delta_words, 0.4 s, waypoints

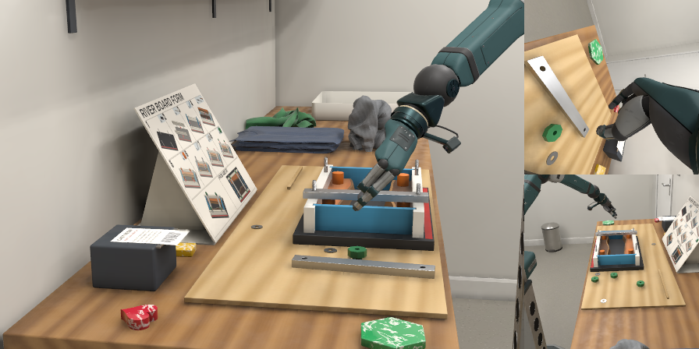R 163 327 1209, -56 81 16, -26 0 -97, 25, tips 15 19 125, 15 75 126, 6 44 74. Base. Camera 462, 0 23 97, 100 1 0

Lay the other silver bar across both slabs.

R right 4 down 110 near 9 tipaway 0t500499500i500500500m500500500 B500500500
